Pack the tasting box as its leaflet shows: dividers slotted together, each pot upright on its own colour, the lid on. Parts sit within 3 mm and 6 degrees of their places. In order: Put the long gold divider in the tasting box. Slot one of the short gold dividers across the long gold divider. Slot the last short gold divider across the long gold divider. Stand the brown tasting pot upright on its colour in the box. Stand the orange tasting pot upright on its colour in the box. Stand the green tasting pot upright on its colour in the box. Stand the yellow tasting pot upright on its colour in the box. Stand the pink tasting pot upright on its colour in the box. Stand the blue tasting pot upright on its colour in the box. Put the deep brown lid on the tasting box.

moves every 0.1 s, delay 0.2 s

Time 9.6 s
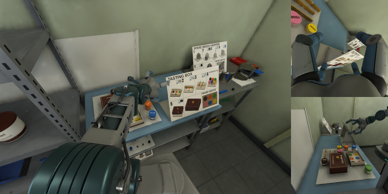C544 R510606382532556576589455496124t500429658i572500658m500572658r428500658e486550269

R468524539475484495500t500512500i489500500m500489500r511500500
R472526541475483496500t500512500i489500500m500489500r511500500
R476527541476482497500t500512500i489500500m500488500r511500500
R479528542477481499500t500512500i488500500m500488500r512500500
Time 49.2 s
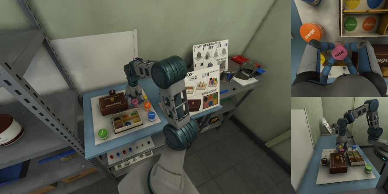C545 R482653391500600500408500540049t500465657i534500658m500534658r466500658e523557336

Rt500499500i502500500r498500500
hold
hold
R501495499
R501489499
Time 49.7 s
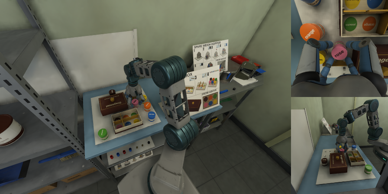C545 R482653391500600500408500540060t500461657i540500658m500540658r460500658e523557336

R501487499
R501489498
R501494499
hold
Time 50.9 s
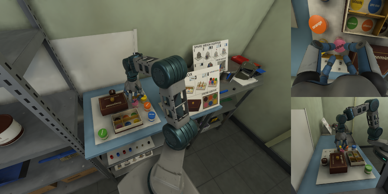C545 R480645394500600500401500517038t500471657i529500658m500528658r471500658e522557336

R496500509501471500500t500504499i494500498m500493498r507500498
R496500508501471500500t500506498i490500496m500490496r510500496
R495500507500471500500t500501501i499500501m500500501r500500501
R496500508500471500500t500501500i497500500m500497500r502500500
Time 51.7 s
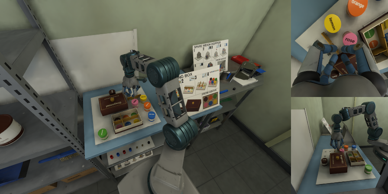C545 R476644402500600500423500436018t500479655i518500654m500517654r482500654e518562342

R496503508500475501500t500497502i506500503m500507503r494500503
R496504507501478501500
R498507505501483500500
R499508502500489500500i501500500
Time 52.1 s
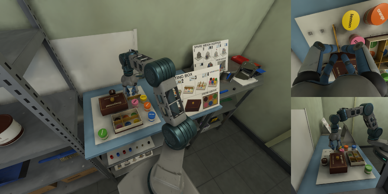C545 R473645406500600500452500412028t500476658i523500657m500523657r477500657e516564346

R501506500500495500500
hold
hold
hold
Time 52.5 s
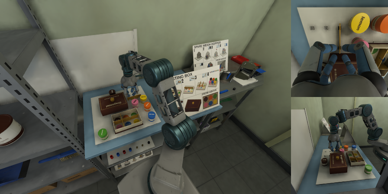C545 R473648407500600500461500408030t500476658i524500657m500524658r476500657e515565347

R501506498t500506500i495500500m500495500r505500500
R501513497
R501518497t500506500i495500500m500495500r505500500
R501519498t500503499i498500499m500497499r503500499
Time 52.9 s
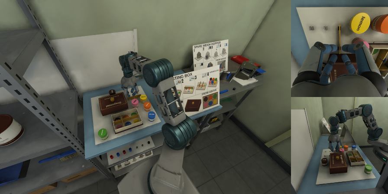C545 R473650407500600500461500408022t500480658i521500657m500521658r479500658e515566347

R501517498t500506497i492500496m500492496r508500496
R501513499t500501500i498500500m500498500r502500500
R501507499t500499501m500500501r500500501
Rt500498501i503500502
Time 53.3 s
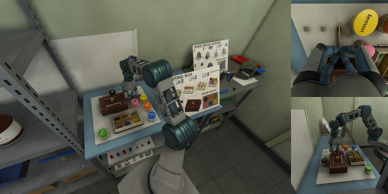C545 R473657406500600500461500408011t500485656i515500655m500515656r485500655e514567348

Rt500499500i501500501
hold
Rt500505500i496500500m500495500r505500500
Rt500504500i495500500
Rt500505500i495500500m500495500r505500500
R501501498t500501500i495500500m500499500r505500500
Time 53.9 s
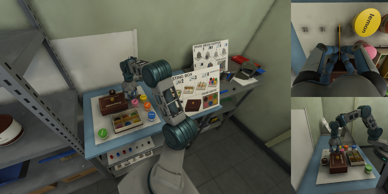C545 R473657407500600500461500408011t500485657i516500657m500516658r484500657e514567349

Rt500504498i494500497m500493497r506500497
Rt500508495i488500492m500486492r512500492
Rt500512493i483500489m500481489r518500489
Rr517500490
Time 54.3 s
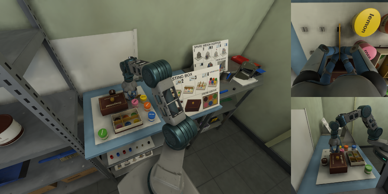C545 R473657406500600500461500408008t500487657i513500658m500514658r487500658e514567349

hold
Rt500510495m500484490r516500491
hold
R501499499
R501493499
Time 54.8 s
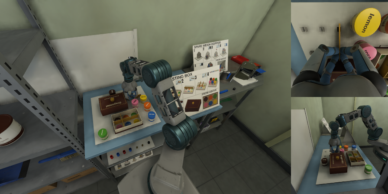C545 R473657406500600500461500408005t500488656i512500656m500512657r488500657e514567349

R501485498
R501475496500503500500
R501468493500507500500e500498498
R502468487500516500500
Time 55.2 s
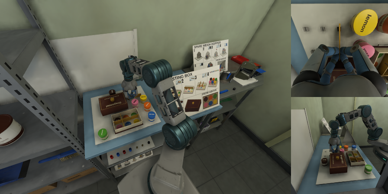C545 R473653406500600500461500408005t500488656i512500656m500512657r488500657e515565347

R503472480500525500500
R502481474500529500500
R501489472500530500500
R502496472499530500500
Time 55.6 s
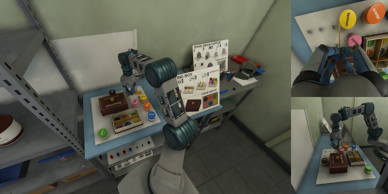C545 R473640400500600500437500422005t500488656i512500656m500512657r488500657e518560340

R502499472499530500500
R502500472499530500500
R502500472500530500500
R502501471500530500500
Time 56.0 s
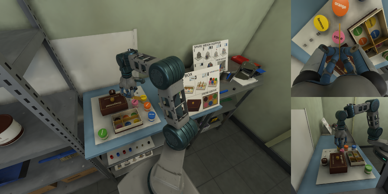C545 R474638389500600500410500457005t500488656i512500656m500512657r488500657e522556332

R502501471499530500500
R502503471499530501500
R502505470499528500500
R502509473499525500500
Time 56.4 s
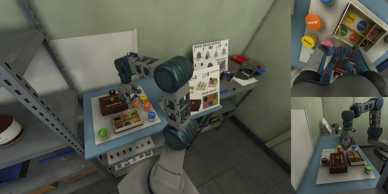C545 R475638377500600500400500501005t500488656i512500656m500512657r488500657e526553325

R502514479499521500500
R502517487500514500500
R501516494500507500500
R501510498500503500500
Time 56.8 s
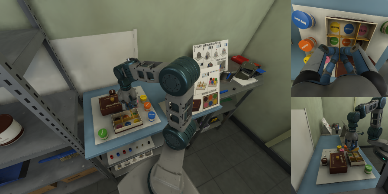C545 R475643367500600500406500534005t500488656i512500656m500512657r488500657e528552321

R501504499
hold
hold
R501504499499500500500
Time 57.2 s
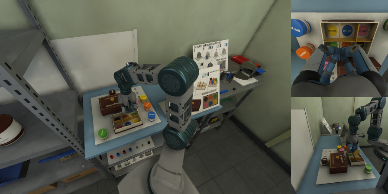C545 R475646366500600500408500538005t500488656i512500656m500512657r488500657e527552322

R501507499
R501508499
R501508499
R501509499
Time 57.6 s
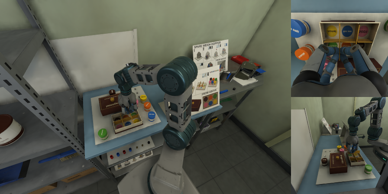C545 R475649366501600499408501538005t500488656i512500656m500512657r488500657e527552323

R501508499
R501505499
hold
hold
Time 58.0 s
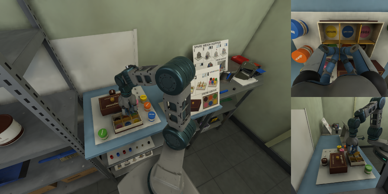C545 R475652366501600499408501538005t500488656i512500656m500512657r488500657e525552324

hold
R501501499
R501504499e494506509
R501506499
R502506499
R501506499
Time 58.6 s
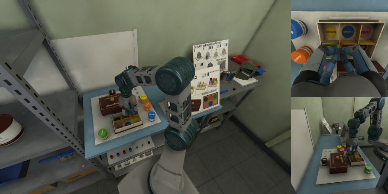C545 R475653366501600499408501538005t500488656i512500656m500512657r488500657e525553324

R501506498
R501506498
R501506499
R501506499
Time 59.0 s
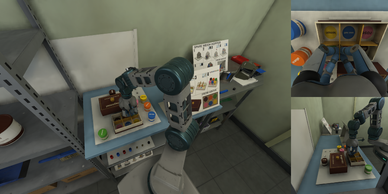C545 R475655366501600499408501538005t500488656i512500656m500512657r488500657e525554325

hold
hold
Rt500497500i503500500m500503500r497500500
Rt500495500
Rt500496499i503500500m500503500r497500500
